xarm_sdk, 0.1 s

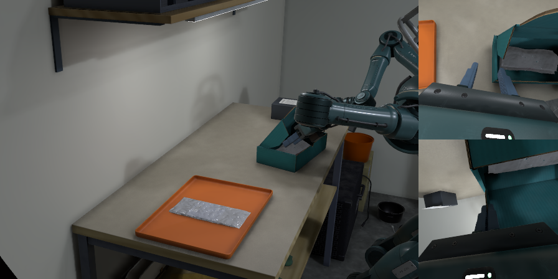R 483 -131 125, 89 4 -45, -6 100 -4, 2. L 439 165 122, 71 -3 -71, -14 -99 -10, 46. Base. Camera -231 1622 738, 53 -77 -36, -82 -57 1
right.set_servo_cartesian([482.8, -130.9, 125.3, -175.5, 63.2, -172.7])
right.set_gripper_position(17)
left.set_servo_cartesian([439.1, 164.8, 122.3, -172.0, -44.5, -13.5])
left.set_gripper_position(352)
base.move(0.0, 0.0, 0.0)

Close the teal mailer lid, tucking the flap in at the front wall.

right.set_servo_cartesian([483.0, -130.9, 124.7, -175.5, 63.2, -172.8])
right.set_gripper_position(3)
left.set_servo_cartesian([444.7, 188.1, 139.8, -166.0, -39.2, -24.0])
base.move(0.1, -0.2, 0.0)
